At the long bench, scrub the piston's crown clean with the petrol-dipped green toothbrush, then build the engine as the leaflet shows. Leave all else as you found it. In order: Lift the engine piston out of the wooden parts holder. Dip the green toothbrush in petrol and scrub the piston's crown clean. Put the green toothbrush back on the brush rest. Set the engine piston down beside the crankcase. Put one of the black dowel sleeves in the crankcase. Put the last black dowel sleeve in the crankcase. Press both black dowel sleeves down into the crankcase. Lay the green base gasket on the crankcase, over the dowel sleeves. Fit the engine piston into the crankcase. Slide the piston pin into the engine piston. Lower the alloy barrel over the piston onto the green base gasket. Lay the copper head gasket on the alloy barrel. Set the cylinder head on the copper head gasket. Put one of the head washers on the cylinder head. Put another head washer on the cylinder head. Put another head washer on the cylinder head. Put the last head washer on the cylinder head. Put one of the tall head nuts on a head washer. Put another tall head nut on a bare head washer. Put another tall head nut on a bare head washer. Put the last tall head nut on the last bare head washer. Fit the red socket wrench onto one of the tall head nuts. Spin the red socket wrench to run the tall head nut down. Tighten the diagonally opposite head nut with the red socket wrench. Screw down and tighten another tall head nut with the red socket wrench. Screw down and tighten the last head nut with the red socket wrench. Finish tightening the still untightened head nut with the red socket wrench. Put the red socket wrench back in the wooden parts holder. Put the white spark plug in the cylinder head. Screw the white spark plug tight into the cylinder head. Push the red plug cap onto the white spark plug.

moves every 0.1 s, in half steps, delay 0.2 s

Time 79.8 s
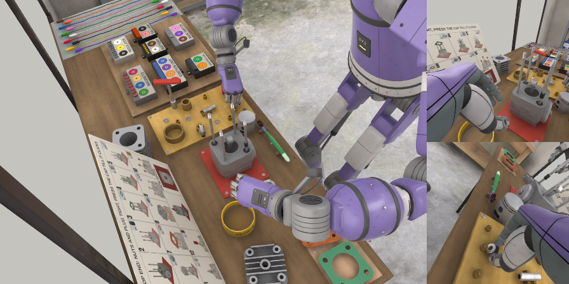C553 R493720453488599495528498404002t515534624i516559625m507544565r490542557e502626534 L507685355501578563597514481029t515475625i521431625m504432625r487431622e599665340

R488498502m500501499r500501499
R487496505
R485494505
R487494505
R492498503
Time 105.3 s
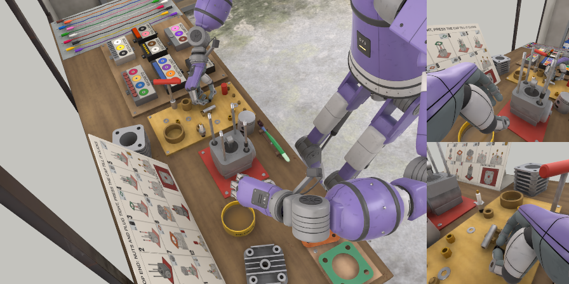C553 R473721456544580460432501427002t518535607i519557608m506548592r490541561e508638536 L507685355501578563597514481029t515475625i521431625m504432625r487431622e599665340

R503502497
R508502497
R510502498
R508504497
hold
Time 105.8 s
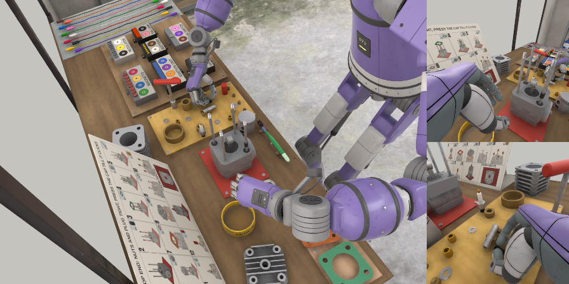C553 R474721456544580460432501427002t518535607i519557608m506549593r490541561e508638536 L507685355501578563597514481029t515475625i521431625m504432625r487431622e599665340

R501504498
R499504502e506510500
R498502504e507512503
R497500503
R497500503
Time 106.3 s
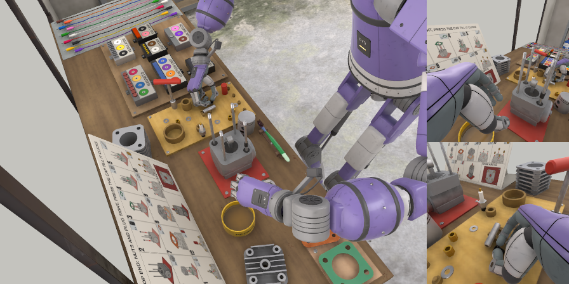C553 R474722455544580460432501427002t518535607i519557608m506549593r490541561e509640536 L507685355501578563597514481029t515475625i521431625m504432625r487431622e599665340

R494498504
R496500505
R497500503
R497500503
R494500504
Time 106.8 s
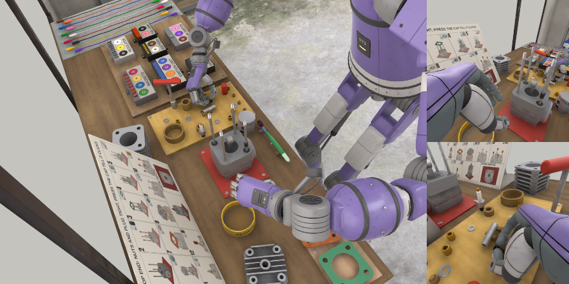C553 R473722456544580460432501427002t518535607i519557608m506549593r490541561e509640536 L507685355501578563597514481029t515475625i521431625m504432625r487431622e599665340

hold
hold
R500500500
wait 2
R500490500
R500478500
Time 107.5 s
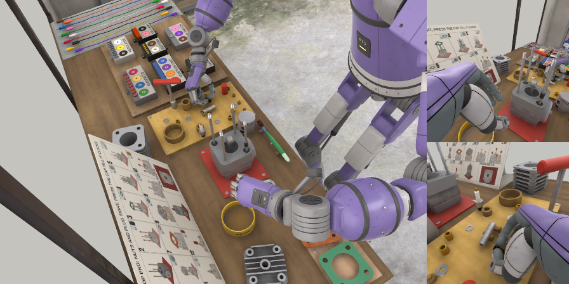C553 R473722457544580460432501427002t518535607i519557608m506549593r490541561e509640536 L507685355501578563597514481029t515475625i521431625m504432625r487431622e599665340

R499470502
R502470501498500499500
R508468497494502498500
R518466492491504496500
R533464477486508492500
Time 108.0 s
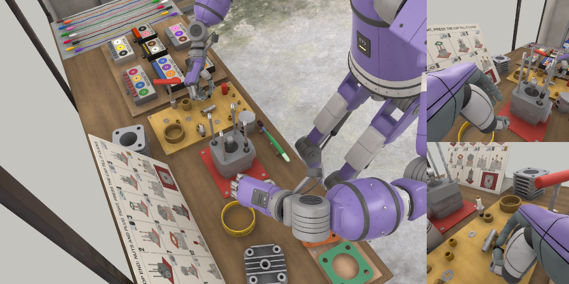C553 R473714457544579458431500427002t518535607i519557608m506549593r490541561e510636539 L507685355501578563597514481029t515475625i521431625m504432625r487431622e599665340

R542460461481512488500
R541456448478514486500
R532452439476514486500e518518508
R522450436476514486500e519532501
R516450435476514486500e517538496
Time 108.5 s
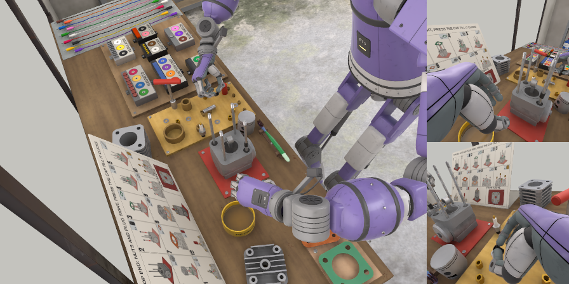C553 R483703445546566441424495435002t518535607i519557608m506549593r490541561e514636542 L507685355501578563597514481029t515475625i521431625m504432625r487431622e599665340

R509450437475514487500e512540492
R504450437477516488500e510542487
R502448434478516486500e506542481
R500446433476514486500
R495448433475514487500
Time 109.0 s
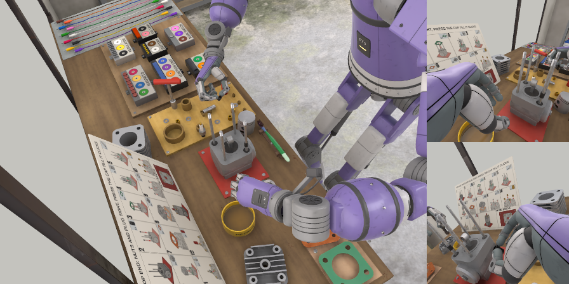C553 R485688427544545422415492448002t518535607i519557608m506549593r490541561e517646540 L507685355501578563597514481029t515475625i521431625m504432625r487431622e599665340

R493448434475516487500
R493450434478516486500
R493450434478514486500
R488452434478514486500
R487458438478514486500
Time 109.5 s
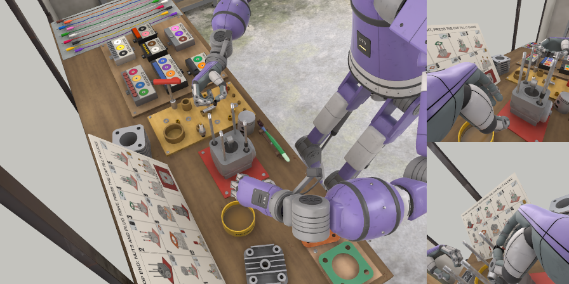C553 R483673409536521409408493461002t518535607i519557608m506549593r490541561e513654530 L507685355501578563597514481029t515475625i521431625m504432625r487431622e599665340

R490470450482512491500
R493484465487508495500
R496494483
R498500495
hold
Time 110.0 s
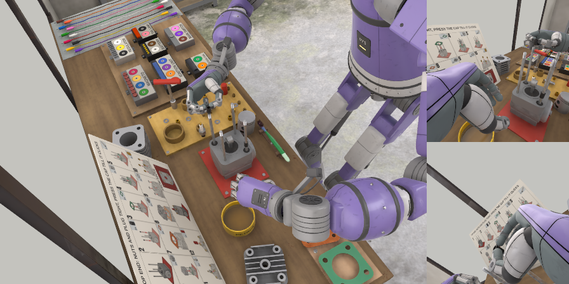C553 R480666397530505405405496470002t518535607i519557608m506549593r490541561e512662520 L507685355501578563597514481029t515475625i521431625m504432625r487431622e599665340

hold
R500502500497500501500
R502506501495500502500
R502508501
R500506500
hold
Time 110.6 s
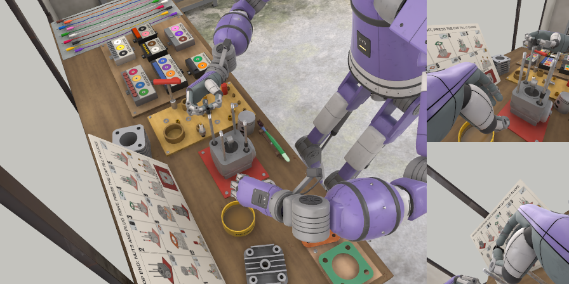C553 R480666397529504405405494470002t518535607i519557608m506549593r490541561e515666519 L507685355501578563597514481029t515475625i521431625m504432625r487431622e599665340

R500504500
R500504500
R500504500
R500504500
R500504500
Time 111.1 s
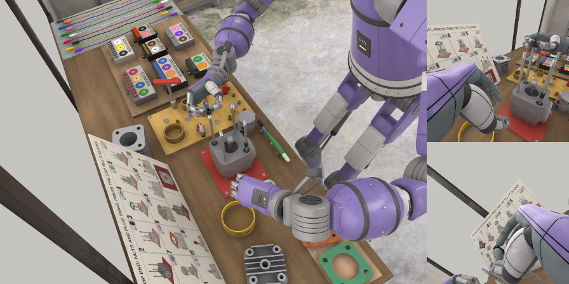C553 R480667397530503405405494470002t518535607i519557608m506549593r490541561e516667519 L507685355501578563597514481029t515475625i521431625m504432625r487431622e599665340

R500504500
R500504500
R500504500
hold
hold
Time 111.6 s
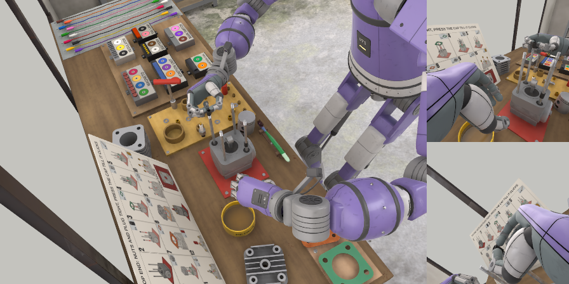C553 R480668397529503404405494470002t518535607i519557608m506549593r490541561e516667518 L507685355501578563597514481029t515475625i521431625m504432625r487431622e599665340

hold
hold
R499500502
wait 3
R499502502
hold
hold
R500504500
hold
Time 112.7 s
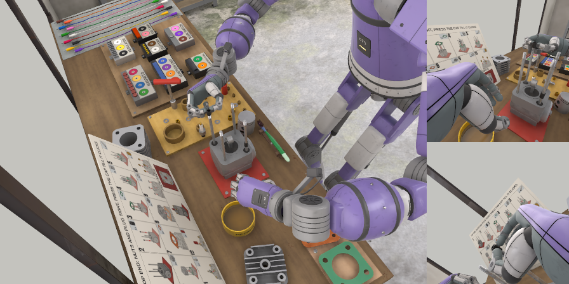C553 R480669397529504404405494470002t518535607i519557608m506549593r490541561e517668519 L507685355501578563597514481029t515475625i521431625m504432625r487431622e599665340

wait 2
Rt500501499i500499499m500501501
Rt500500501i500499500m500500499
Rt500499500i500501500m500500499
Rt500498500i500502500m500499500
R500500500t500497499i500503500
Rt500495499i499507500m501496493r500499502
Rm501497489r500499504
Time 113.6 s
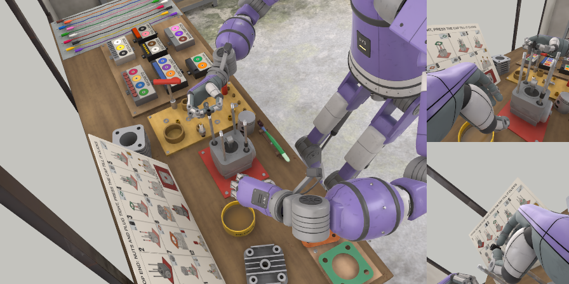C553 R480669397529504405405494470004t518534607i519558607m506549593r490541561e517668518 L507685355501578563597514481029t515475625i521431625m504432625r487431622e599665340

Rt499497500m500496490
Rm500498491r500500503
Rm500499492
hold
Rm500499498r500500501
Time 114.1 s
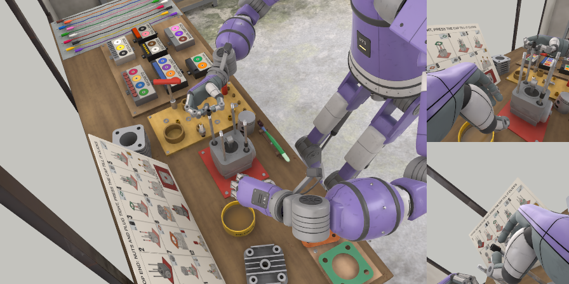C553 R480669397529504404405494470009t517529606i518564607m506544579r490540565e517668518 L507685355501578563597514481029t515475625i521431625m504432625r487431622e599665340

Rm500499499
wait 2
R502498496
R502498494
R502496494
hold
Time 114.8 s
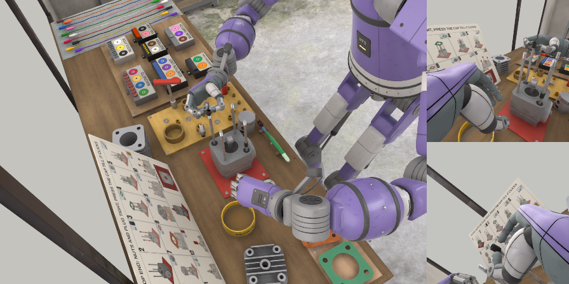C553 R480669397529503404405494470009t517529606i518564607m507543575r490540566e517668518 L507685355501578563597514481029t515475625i521431625m504432625r487431622e599665340

R502498496
R502498494
R502496494
R503498497
hold
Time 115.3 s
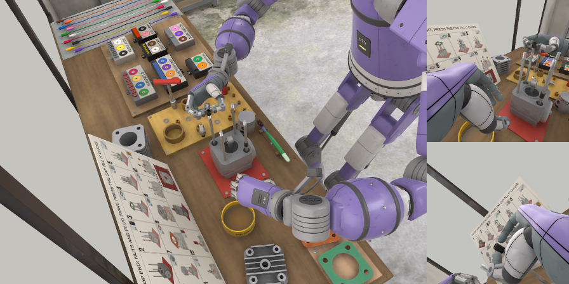C553 R481668395529503404405494470009t517529606i518564607m507543575r490540566e515667517 L507685355501578563597514481029t515475625i521431625m504432625r487431622e599665340

R500500500
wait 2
Rt500505500i500496501
hold
Ri500495500
Rt500502500i501495500
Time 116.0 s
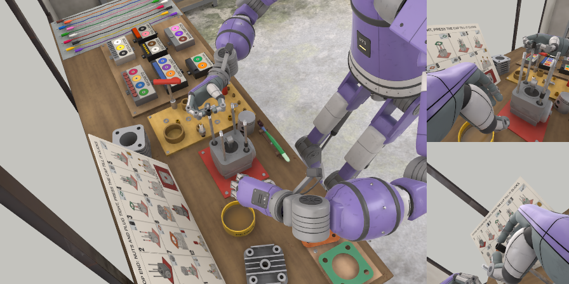C553 R481668395529504404405494470005t517532607i518561608m507543575r490540566e515667517 L507685355501578563597514481029t515475625i521431625m504432625r487431622e599665340

Rt500502500i501495500
Ri500499500
Rt500499499i500498498m499501499
Rt501501498i501496497m500500498r500500498
Rt501504497i501494497m500500497r500500497
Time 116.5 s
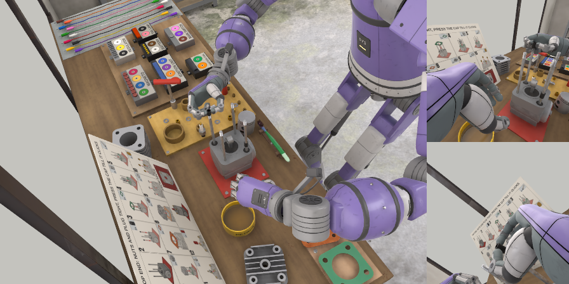C553 R481668395529504404405494470001t517534607i518558608m506543575r490540566e515667517 L507685355501578563597514481029t515475625i521431625m504432625r487431622e599665340

Rm500500497
Rt501506498i501494498m500500497r500500497
Rm500500497r500500497
Rm500500497
Rm500500497r500500497
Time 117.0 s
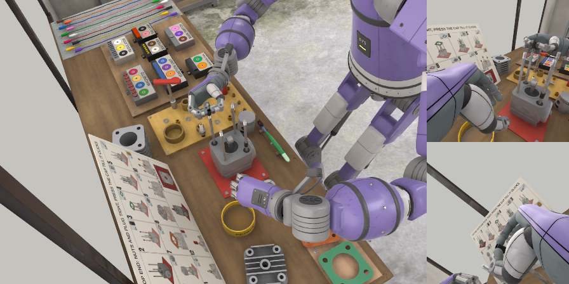C553 R481668395529504404405494470000t518535606i519556608m506543570r490540562e515667517 L507685355501578563597514481029t515475625i521431625m504432625r487431622e599665340

Rm500500497
Rm500500497r500501497
hold
Ri501494497m500500497r500501498
R500498500
R499498502
Rm500502499r500501499
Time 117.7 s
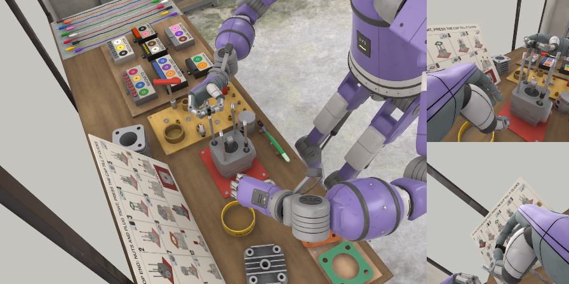C553 R481668395529503404405494470000t518535606i519556608m506544564r490541557e515667518 L507685355501578563597514481029t515475625i521431625m504432625r487431622e599665340

R497500501500496500500
R498502499500492500500
R500502500500492500500
R500502500500492500500
R500504500500490500500
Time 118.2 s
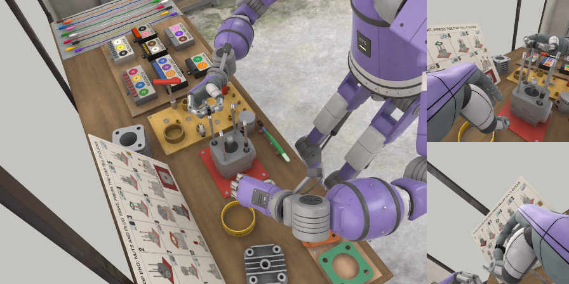C553 R481668395533503406406494467001t518535606i519556608m506545563r490543556e515667517 L507685355501578563597514481029t515475625i521431625m504432625r487431622e599665340

R500504500500488500500
R500504500500490500500
R500504500500492500500
hold
hold
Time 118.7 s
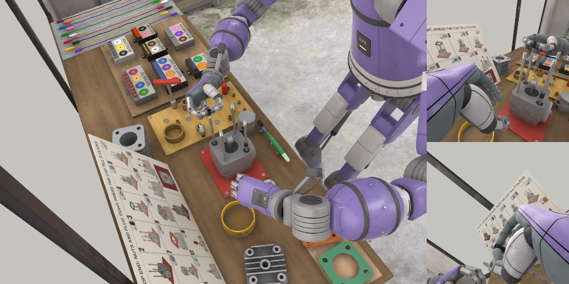C553 R481668395541503409409494459001t518535606i519556608m506545563r490543556e515667516 L507685355501578563597514481029t515475625i521431625m504432625r487431622e599665340

R501502498
hold
R498500499
hold
R498500499
R498498499
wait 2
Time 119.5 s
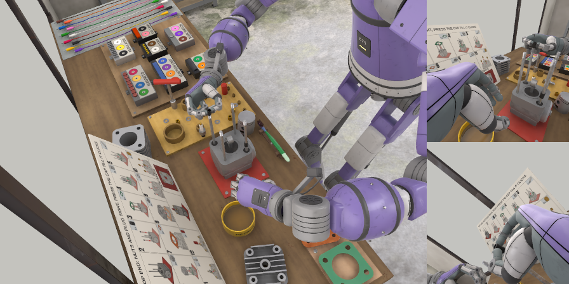C553 R481668395542503409410494458001t518534606i519555608m506545563r490543556e514667516 L507685355501578563597514481029t515475625i521431625m504432625r487431622e599665340

hold
R497500501
hold
R497498501
R497498503
